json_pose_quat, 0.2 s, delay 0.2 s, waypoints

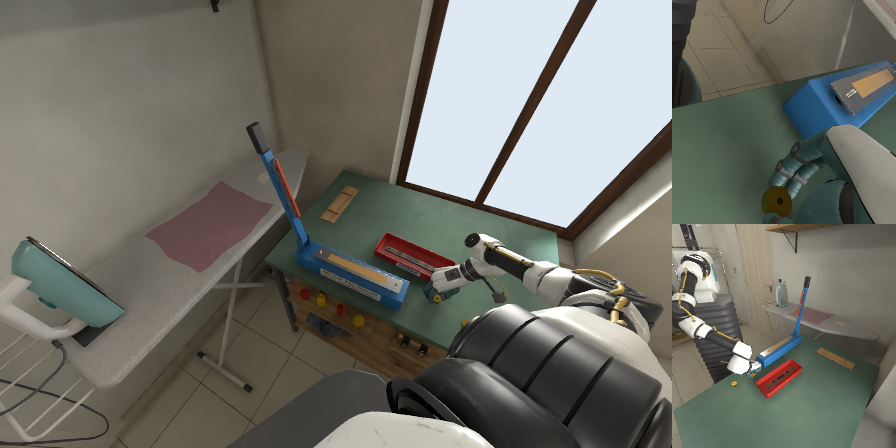R 211 -540 27, 0 0 -100, 54 84 0, 19, tips 15 30 124, 24 65 126, 6 64 125, -10 41 57, -21 41 52. Base. Head -33 46. Camera 57 -50 793, 58 -37 -72, -54 -84 0
{"arm": {"position": [0.211, -0.540, 0.027], "rotation": [0.001, 0.279, 0.960, 0.000], "gripper": 0.019, "thumb": [0.015, 0.030, 0.124], "index": [0.024, 0.065, 0.126], "middle": [0.006, 0.064, 0.125], "ring": [-0.010, 0.041, 0.057], "little": [-0.021, 0.041, 0.052]}, "base": [0.000, 0.000, 0.000], "head": [-0.569, 0.808]}

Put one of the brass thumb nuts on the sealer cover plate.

{"arm": {"position": [0.272, -0.523, 0.088], "rotation": [0.041, 0.260, 0.964, -0.031], "gripper": 0.005, "thumb": [0.017, 0.045, 0.119], "index": [0.023, 0.057, 0.124], "middle": [0.006, 0.057, 0.123], "ring": [-0.010, 0.042, 0.057]}, "head": [-0.559, 0.806]}
